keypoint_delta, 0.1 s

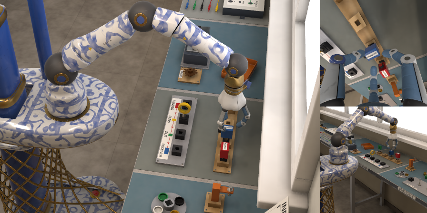R 239 1288 1306, 0 100 -1, 34 -1 -94, 48, tips 0 -32 147, 28 16 146, -28 16 147. Base. Camera 1404, 0 68 73, 100 0 0

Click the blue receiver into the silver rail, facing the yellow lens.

R501514501501501496498501505i500500500m500500500 B500500500
